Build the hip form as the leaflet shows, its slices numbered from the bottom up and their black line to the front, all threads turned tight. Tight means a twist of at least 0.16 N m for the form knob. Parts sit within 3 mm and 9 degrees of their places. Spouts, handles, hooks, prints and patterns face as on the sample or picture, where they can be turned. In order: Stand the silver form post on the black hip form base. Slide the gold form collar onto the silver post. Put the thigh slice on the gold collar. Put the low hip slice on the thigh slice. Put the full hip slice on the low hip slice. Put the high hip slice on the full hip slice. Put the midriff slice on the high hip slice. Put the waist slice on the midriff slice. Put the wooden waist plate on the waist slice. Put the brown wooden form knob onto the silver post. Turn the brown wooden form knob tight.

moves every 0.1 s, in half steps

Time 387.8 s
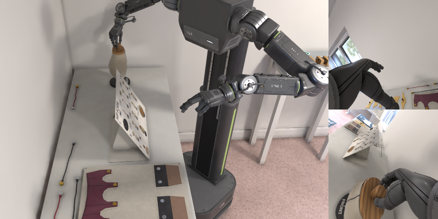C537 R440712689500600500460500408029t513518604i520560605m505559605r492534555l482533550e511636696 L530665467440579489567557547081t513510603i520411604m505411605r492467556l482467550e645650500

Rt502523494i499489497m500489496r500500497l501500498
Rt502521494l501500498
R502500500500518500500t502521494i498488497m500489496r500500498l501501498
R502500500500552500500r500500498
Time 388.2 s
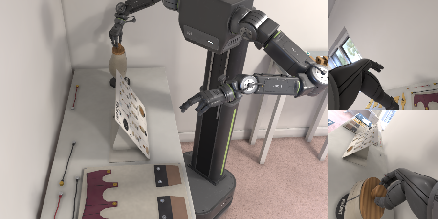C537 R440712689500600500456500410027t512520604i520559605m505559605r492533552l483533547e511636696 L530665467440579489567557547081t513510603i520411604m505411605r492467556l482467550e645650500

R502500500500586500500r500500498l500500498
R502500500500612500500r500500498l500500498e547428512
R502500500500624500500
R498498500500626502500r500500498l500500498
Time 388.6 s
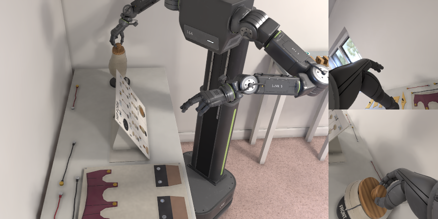C537 R440712689502600501412502452027t512520604i520559605m505559605r492533550l482533545e517626698 L531664467440579489567557547081t513510603i520411604m505411605r492467556l482467550e645650500

R496496498498626504500e366326475
R499498496498628504500e329350450
R504504497500632502500t504522494r500501499l500501499
R510508501502636498500
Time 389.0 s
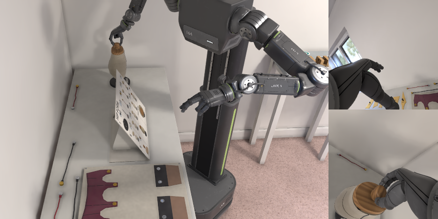C537 R438711689499600498403500523026t512519604i520558605m505558605r492534548l482534544e495601692 L530665467440579489567557547081t513510603i520411604m505411605r492467556l482467550e645650500

R512506503502636496500
R512504503502636496500
R510502503502634496500t503522493r499501499l500501499
R508502501500634498500
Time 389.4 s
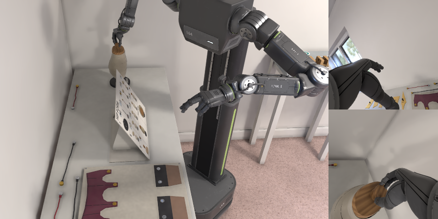C537 R440712690499600500447500585026t512519604i520558605m505558605r492535548l482535543e480600685 L530665467440579489567557547081t513510603i520411604m505411605r492467556l482467550e645650500

R504502499500634498500
R502500496500634498500
R500500496498634498500
R501502494498634500500
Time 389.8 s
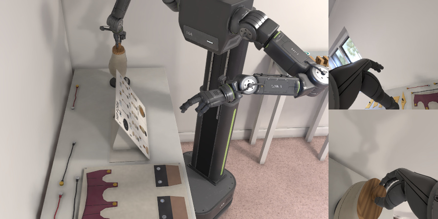C537 R440712690500600500521500598026t512520604i520558605m505558605r491535547l482535543e475606683 L530665467440579489567557547081t513510603i520411604m505411605r492467556l482467550e645650500

R499500496498636500500
R499500496500636500500
R499500496500626500500e472528480
R498500498500600502500
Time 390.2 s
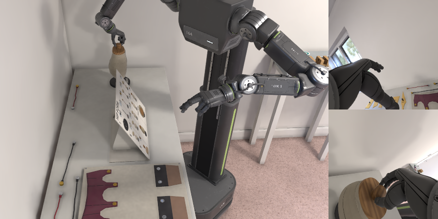C537 R440712689500600500582500557026t512520604i520558605m505558605r491535547l482535543e470612681 L530665467440579489567557547081t513510603i520411604m505411605r492467556l482467550e645650500

R498500500500576502500e476510481
R500500500500560502500e471498474
R502500500500554500500e468490468
R502500500500554500500e463488461
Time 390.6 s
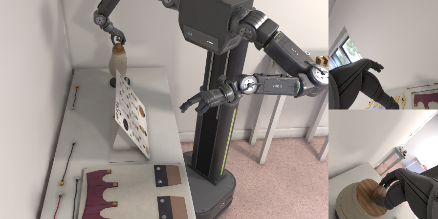C537 R440712689500600500597500524026t512520604i520558605m505558605r491535547l482535543e465612677 L530665467440579489567557547081t513510603i520411604m505411605r492467556l482467550e645650500

R500500500498564500500e463494459
R500500500500572502500e463502461
R502500500500562502500
Re488504486
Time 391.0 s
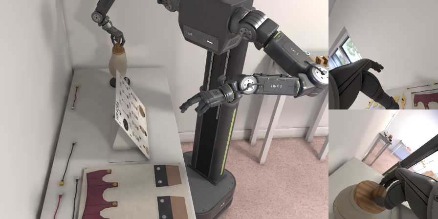C537 R440712689500600500599500487026t512520604i520558605m505558605r491535547l482535543e460612671 L530665467440579489567557547081t513510603i520411604m505411605r492467556l482467550e645650500

R502500502
hold
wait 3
Rt502511498i499495499m500495499
R502502500500498500500t499500500i500499500m500499500
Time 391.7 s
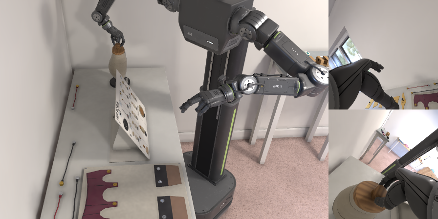C537 R440712689500600500599500484026t512519604i520559605m505558605r491535547l482535543e459612670 L530665467440579489567557547081t513510603i520411604m505411605r492467556l482467550e645650500

Rt500499500i500501500m500501500
R502502500500490500500t500499500i500502500m500502500
R502500502500464500500t500499500i500503500m500503500
R502500502500430500500t500498500i500503500m500503500e488474480
